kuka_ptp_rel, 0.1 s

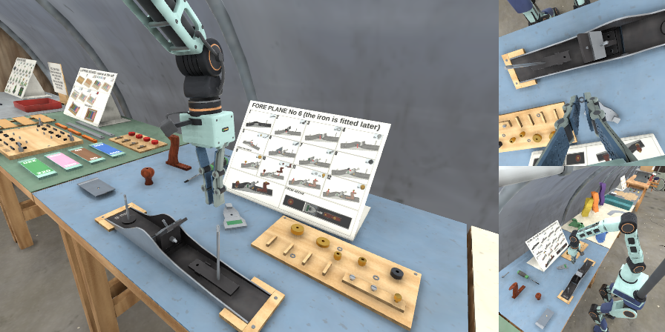R joints -35 25 -23 107 4 51 11, 473 100 122, 0 -11 -99, 0 99 -11, 11. Torso joints 309. Base. Camera 99 -257 423, 74 53 -41, 60 -80 4

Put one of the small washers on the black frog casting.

PTP_REL {A1 -3.21, A2 -0.14, A3 0.25, A4 0.35, A5 -1.30, A6 0.59, A7 4.19}
GRIP(7.7)
